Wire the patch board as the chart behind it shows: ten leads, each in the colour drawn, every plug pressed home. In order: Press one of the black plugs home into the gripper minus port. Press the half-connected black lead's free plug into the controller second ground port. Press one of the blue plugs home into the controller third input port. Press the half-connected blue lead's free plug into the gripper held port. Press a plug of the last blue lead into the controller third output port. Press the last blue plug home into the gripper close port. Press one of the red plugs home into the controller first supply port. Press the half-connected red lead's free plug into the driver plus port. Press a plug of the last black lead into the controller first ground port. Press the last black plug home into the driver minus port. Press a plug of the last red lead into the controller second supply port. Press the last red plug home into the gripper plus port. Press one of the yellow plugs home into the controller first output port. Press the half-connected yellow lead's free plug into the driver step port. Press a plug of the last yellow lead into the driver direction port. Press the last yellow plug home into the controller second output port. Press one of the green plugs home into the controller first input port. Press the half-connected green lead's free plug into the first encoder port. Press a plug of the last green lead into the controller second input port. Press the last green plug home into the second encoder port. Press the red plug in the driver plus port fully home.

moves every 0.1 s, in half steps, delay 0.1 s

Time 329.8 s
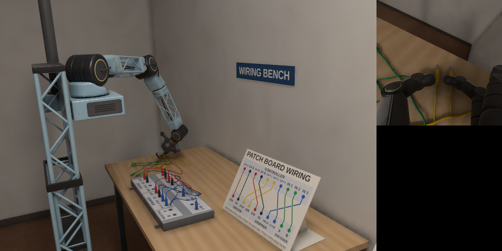C514 R449682795454568557568487572016t500479658i530622659m500519660r470624657e439532727

R494506502
R496510502
R498510501
R500510500
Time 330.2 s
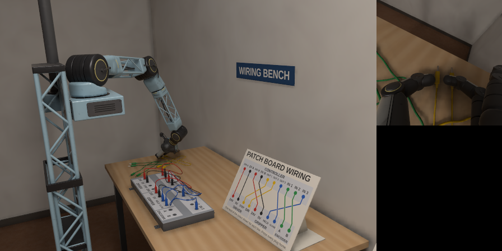C514 R448684796454568557568486572016t500479658i530622659m500519660r470624657e438533727

R500510500
R500510500
R499510498
R499510498e498514501
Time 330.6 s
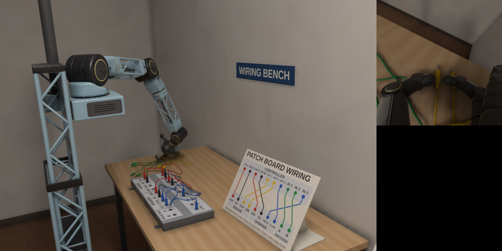C514 R448686796454568557568486572016t500479658i530622659m500519660r470624657e439536727

R500512500e496512500
R500512500e496512500
R502498499e500496500
R502498499
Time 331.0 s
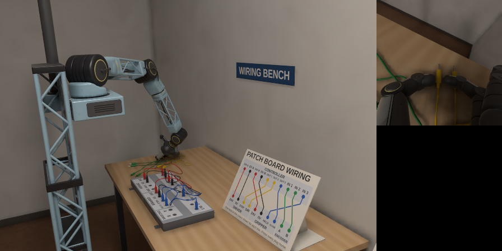C514 R448687796454568557568486572015t500480657i530622659m500519660r470624657e438537727

Rt500499501
hold
hold
hold
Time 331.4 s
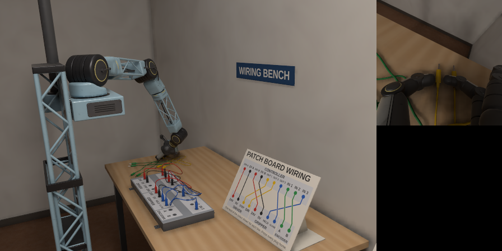C514 R448687796454568557568486572016t500480658i530622659m500519660r470624657e438537727

R500504500i500502498
R500508500t500502499m500496498r500499501
Rt500506498i500499501m500490496r500494505
Rt500509496i500496503m500485492r500493506
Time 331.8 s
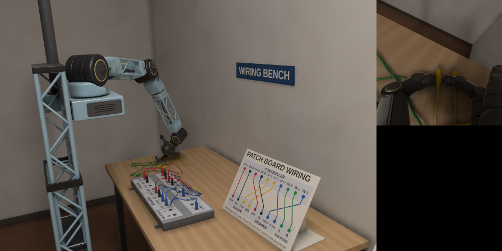C514 R448687796454568557568486572013t500480657i530621660m500517659r470624658e438537727

Rt500511495i500493506m500484491r500492506
Rt500510496i500492506m500486493r500492506
Rt500511495i500492506r500492506
R499504498i500492505m500485493r500492506
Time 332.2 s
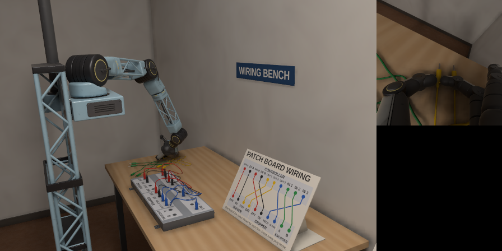C514 R448687796454568557568485572005t500483657i530614666m500512658r470619661e438537727

R499498498t500512494i500493505m500484491
R497486499499500503500i500494504r500492506
R498470501
R500458500t500512493i500499500m500483490r500492505
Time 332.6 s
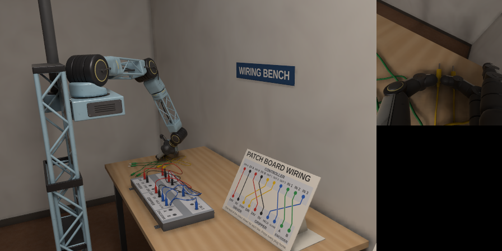C514 R448686796454568557568486572005t500484658i530606672m500512659r470613666e438536727

R501454502t500509495i500499500m500487493r500492505
R500460500t500505497i500498501m500492496r500492505
R500474500i500495502r500492505
Rr500492504
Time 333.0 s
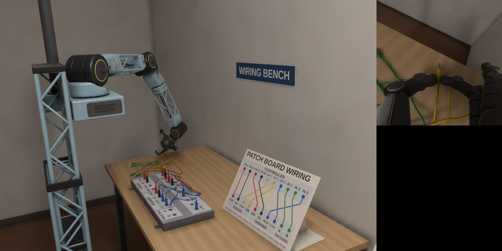C514 R448677796454568557568486572005t500484658i530603673m500512659r470603672e438527728

Ri500496502
Ri500495502r500496502
Ri500495502r500496502
hold
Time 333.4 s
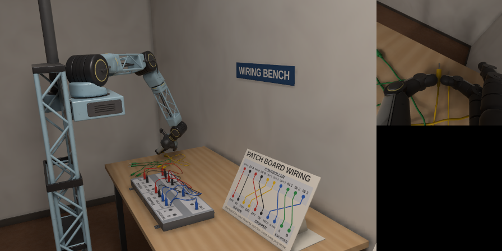C514 R448677796454568557568486572005t500484658i530596676m500512659r470597676e438527728

Rt500506497
R504488498501502493500t500508496m500489494
R507472495503504481500m500488494
R511450491503506466500t500509495m500486492
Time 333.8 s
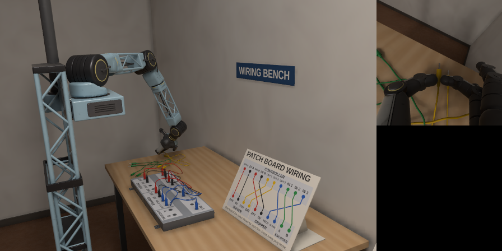C514 R449674796458570558568481571004t500484658i530595676m500513659r470594677e436522728

R516432487502510455500t500511493m500483490e418394516
R520418485500514450500t500513491m500480487r500500499e391388515
R519416483499516448500t500515490m500478485e388396507
R521414482497518449500t500517489m500475483e398398496
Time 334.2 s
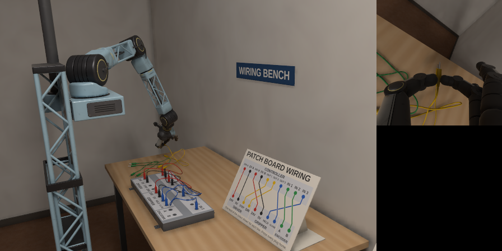C514 R453661793484578561565461566004t500484658i530595676m500512659r470594676e423506731

R523414482493522453500t500517488m500475482r500501500e408404488
R523412483490524456500t500519487m500474482e401414484
R523408483487526460500e395422480
R523402483483530461500e385430476
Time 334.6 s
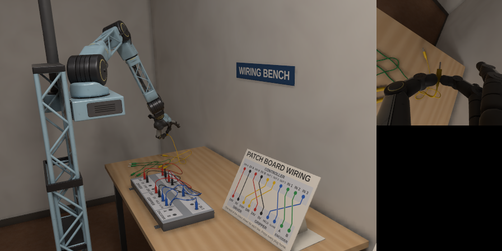C514 R459640789523580556559443558004t500484659i530595676m500511659r470595676e399481728

R525398483477532466500e374442472
R524398485471532473500e370460471
R524402490467530479500m500475484
R525406491464530483500
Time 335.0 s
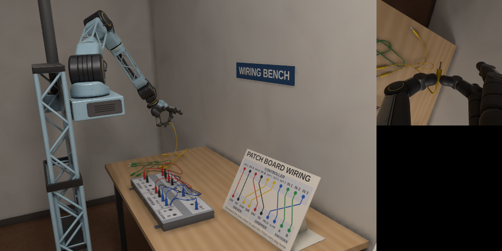C514 R464620785547582533560443556003t500484660i530595676m500510658r470595676e378470722

R526412491461528486500t500520485m500477486
R525412491459524487500
R523412492458522490500
R526408489457522492500t500521484m500480489
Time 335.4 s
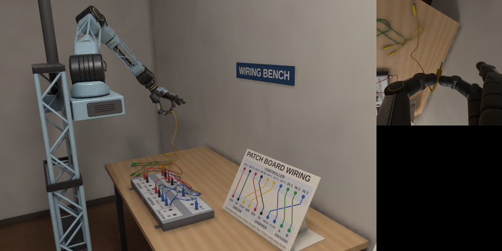C514 R470602782556583501567455559000t500487657i530595676m500505655r470595676e373466719

R529406487456522495500t500517489m500481489
R532402488460518498500e528508510
R523426492471512499500t500517489m500480488e521508508
R511464495t500517488e511506504
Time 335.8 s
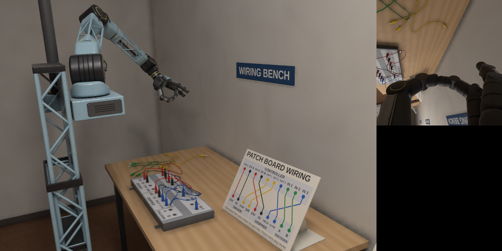C514 R475584779555579475573468561000t500488658i530595676m500505656r470595676e377466720

Rm500479487e503506503
Rt500517488m500480487
Rt500514490i500493503m500484490r500493503
R503504501500502504500t500511491i500495502m500487492r500496502
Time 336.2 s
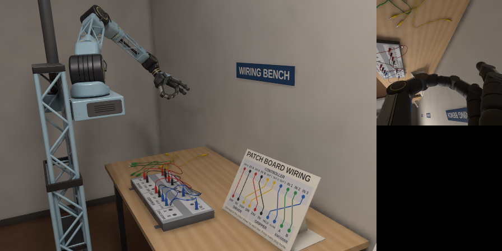C514 R475582779555578472574470561000t500488658i530595676m500505656r470595676e379466720

R508514503499506513500t500503495i500510495m500497497r500510495
R518530505497512523500t500493499i500528484m500511502r500522489e563518514
R525544507496518532500t500488501i500523487m500517505r500529482e590534522
R528554510499522538500t500490501i500516489e614542522
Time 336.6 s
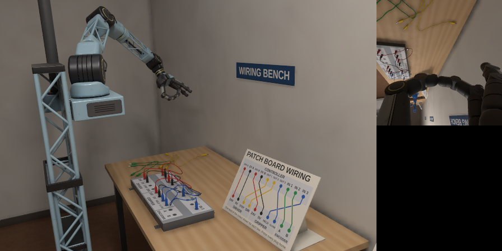C514 R477586779544584467580480556001t500485657i530609669m500510656r470608670e386468722

R533558510503528542500i500512491m500508503r500511491e632546517
R534564509508532544500t500498500i500509493m500502501r500508493
R537566510513536545500i500506495m500499500r500505496e633560505
R539572509518540542500t500501500r500504497
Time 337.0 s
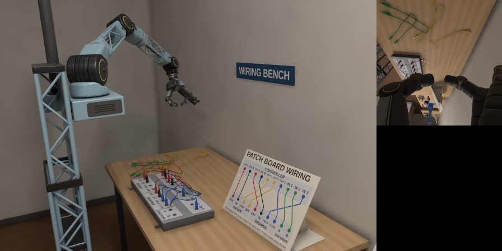C514 R484601782507593465593507535020t500477658i530624658m500521660r470623658e417482726

R540578511522546541500i500501499
R544584511531554537500m500499500
R548592510538562532500t500501500
R547594508542566521500t500501500m500499500
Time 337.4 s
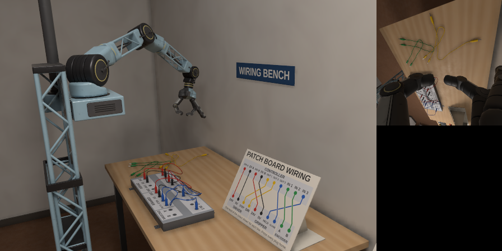C514 R490616785477596483597525508018t500478658i530625657m500520660r470624658e437491723

R543592510544566511500t500502500m500499500
R538580512542562497500t500501500
R533566510535558485500
R527556508529554476500
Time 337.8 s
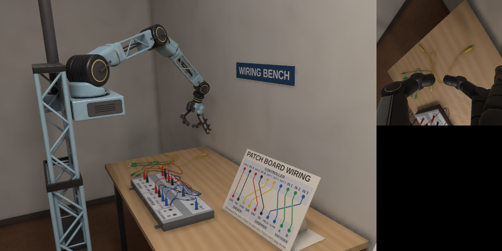C514 R499634789473594522591532474016t500479658i530625657m500519660r470624658e455493715

R522548506522546471500
R519540505515540469500
R518534505511536469500
R516534506509534470500
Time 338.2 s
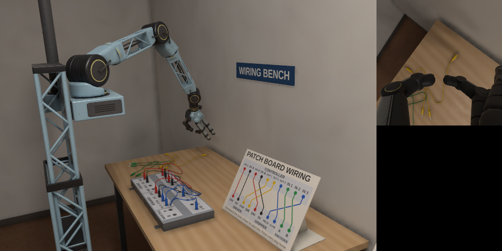C514 R505645791504592540583519448016t500479658i530625657m500519660r470624658e458489712

R513536505505532467500
R516536506503532466500e542532482
R515538509503532466500e513546505
R520548515503534462500e471572539
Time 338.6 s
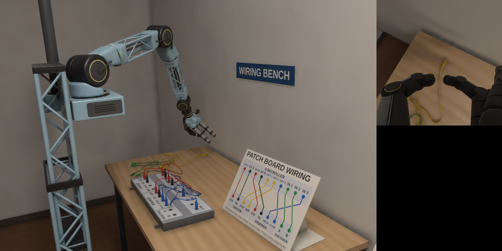C514 R509653792533586538571503430016t500479658i530625657m500519660r470624658e463495711

R521564519501538456500e437600560
R522576516500536459500e429622562
R521582513502530469500
R521580508505524476500
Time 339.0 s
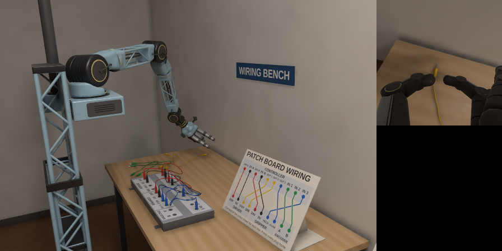C514 R514665796559576527554488416016t500479658i530625657m500519660r470624658e454511720

R518574505505516482500
R509560505506510489500
R505542502504506494500
R503524501
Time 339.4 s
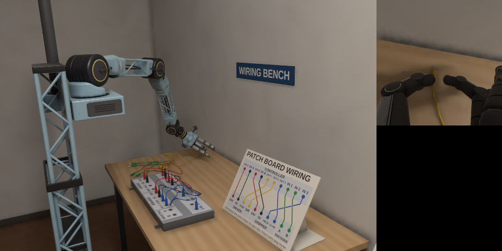C514 R518679797569569522543486411016t500479658i530625657m500519660r470624658e449534723

R501510502501500497500
hold
hold
hold
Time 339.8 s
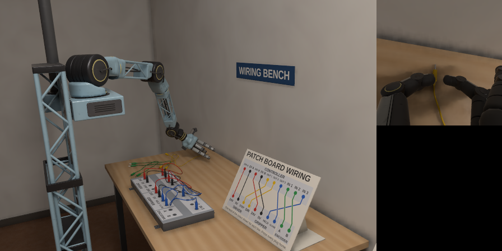C514 R518681797570568522542486410016t500479658i530625657m500519660r470624658e448538723

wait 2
R502500504
R503500507
R504502509500498500500
R502504510
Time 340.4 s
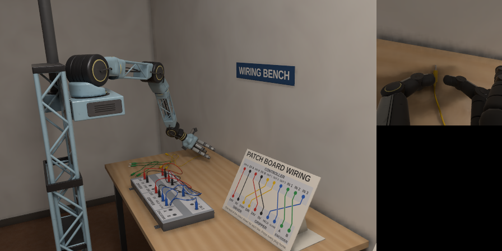C514 R518682798570568522542486410016t500479658i530625657m500519660r470624658e448539723

R501506506
R501508502
R500510500500498500500
R500512500
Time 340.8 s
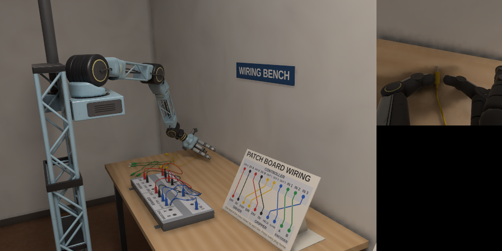C514 R519683799570568523543486411016t500479658i530625657m500519660r470624658e448542722

R500510500
R500510500
R500510500
R499510498
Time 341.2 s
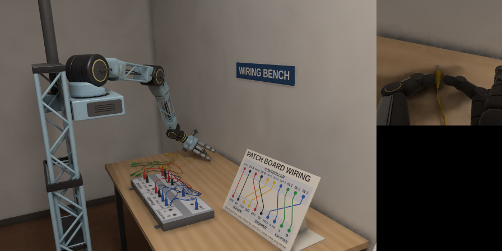C514 R519685800570568523543486411016t500479658i530625657m500519660r470624658e448544722

R500510500
R500510500
R499512498
R499498498
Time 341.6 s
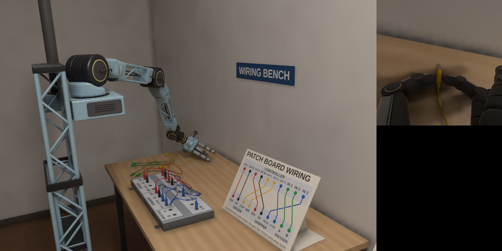C514 R519687800570567524543486411015t500480657i530625657m500519660r470624658e448546722

hold
Rt500499501
hold
hold
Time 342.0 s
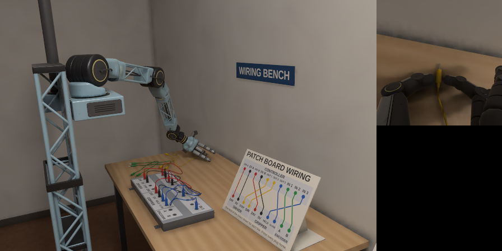C514 R518687800570568524543486411016t500479658i530625657m500519660r470624658e448545722

hold
R500504500
R502508499t500502499i500498502m500496498r500499500
Rt500506497i500493506m500490495r500497503
Rt500509496i500493506m500485492r500494505
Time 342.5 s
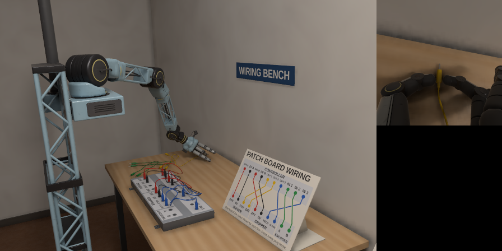C514 R519687800570568524543486411010t500481656i530623659m500515658r470621660e448546722

Rt500511495i500492506m500485492r500493506
Rt500510496i500492506m500487494r500491507
Rt500511495i500492506
R499504498i500492505m500486493r500492506
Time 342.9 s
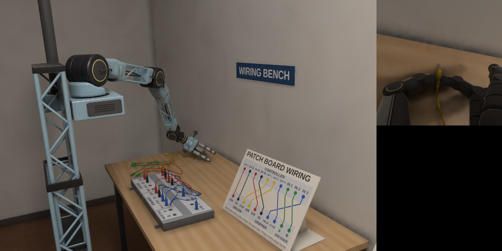C514 R519687800570568523543486411005t500483657i530614665m500512657r470619662e448546721

R499498498t500512494i500492505m500485493r500492506
R502488499i500492505
R502470499t500512493i500492505m500484492r500492506
R500458500t500513493i500492504m500484491r500493505
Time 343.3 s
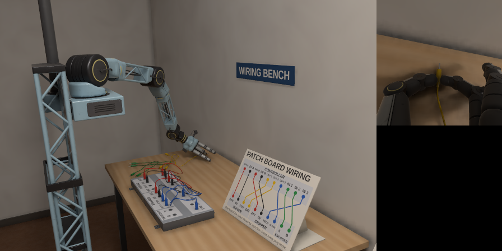C514 R519685799570568523543485411004t500484658i530604672m500512658r470612667e448545722

R500454500t500509495m500488494
R500460500t500506497i500495502m500493497
R503474501t500506496i500496502
hold
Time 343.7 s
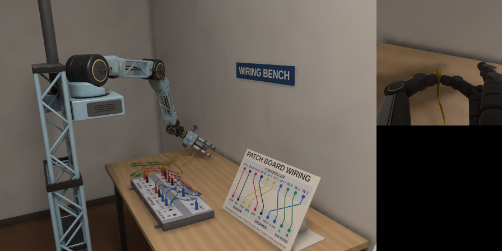C514 R518677800570568524544486411004t500484658i530597675m500512659r470607671e449535723

Rr500501499
hold
R499496498m500491495
R497484493
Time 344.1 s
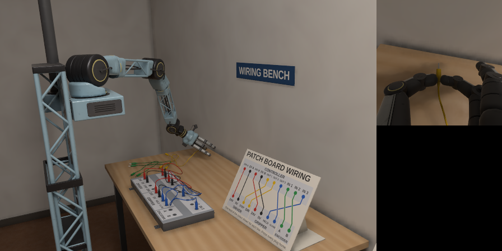C514 R519676800570568523543486411004t500484658i530594677m500512659r470604673e449534723

R497468488500498500500t500508496m500490495
R496444480499494503500
R494424472500494504500
R492408466498492505500t500508495m500488493e507384491
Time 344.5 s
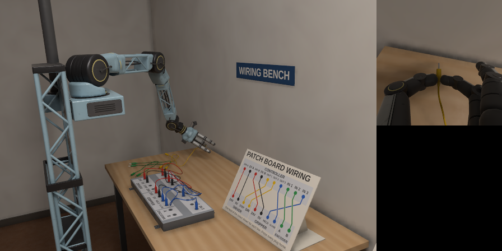C514 R518668797569568525546486412004t500485658i530594677m500512660r470603673e450525723

R490404463498490505500t500509495m500486492e504380485
R490398463497490503500t500511493m500484490e507378475
R490400463495490504500t500512493m500482489e506382469
R491400465496490506500t500513491m500480487
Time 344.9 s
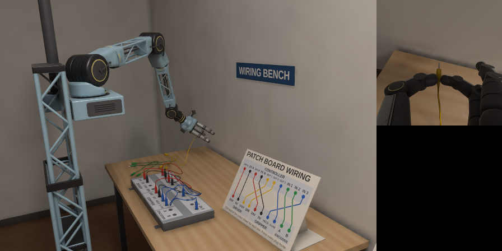C514 R515648789565570530553487416004t500485659i530594677m500512660r470603673e451500719

R491398465496490506500t500515490m500478485
R490400463495490504500
R491398465497488503500m500479486
R491400465498486505500
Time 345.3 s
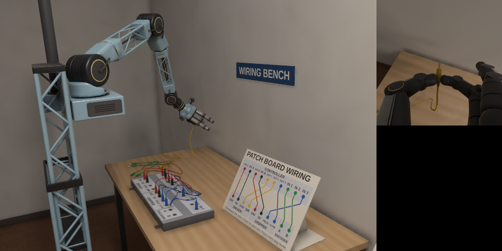C514 R513627781560573533559487421004t500484659i530594677m500512659r470603673e452477711

R493398464496486506500
R493398464495486504500
R490398467495486504500
R490400467497486503500
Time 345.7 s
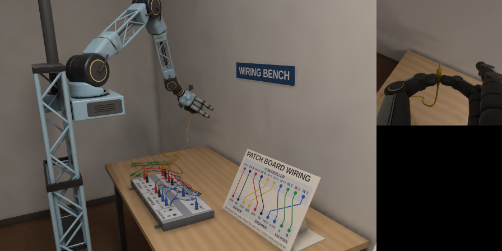C514 R510603773554575538569487429004t500484659i530594677m500512659r470603673e450451695

R494398466497484503500
R494398466497484503500
R492396466497484503500
R492398466497484503500
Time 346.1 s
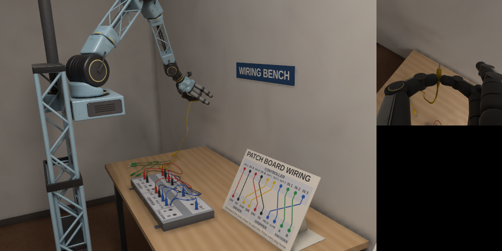C514 R508584767549576542576487436004t500484659i530594677m500512659r470603673e446437684

R495398467497484503500
R493398468497484503500
R491396469498482501500
R491396469498482501500
